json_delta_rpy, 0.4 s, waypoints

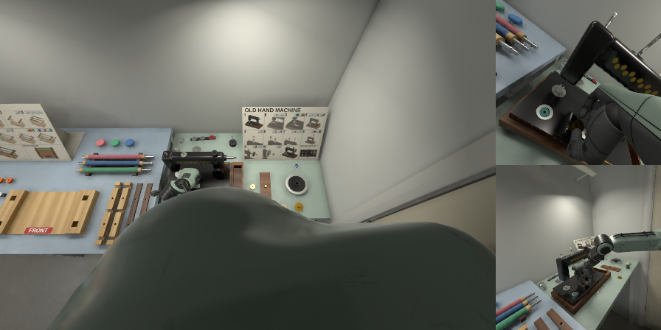R 533 104 70, -1 0 -100, 90 -43 0, 13, tips 22 33 129, 23 80 130, 8 52 89, -13 48 79. Base. Camera 90 -23 982, 43 -17 -88, -36 -93 0

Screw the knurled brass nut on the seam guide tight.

{"arm": {"position": {"x": 0.3, "y": -0.1, "z": 0.3}, "rotation": {"roll": 0.3, "pitch": -0.7, "yaw": 19.0}, "thumb": {"thumb_x": 0.3, "thumb_y": -0.6, "thumb_z": 0.0}, "index": {"index_x": -0.4, "index_y": 0.2, "index_z": 0.8}, "middle": {"middle_x": 0.0, "middle_y": 0.2, "middle_z": 0.5}, "ring": {"ring_x": 0.0, "ring_y": 0.2, "ring_z": 0.0}}, "base": {"forward": 0.3, "left": 0.0, "turn_left": 0.0}}
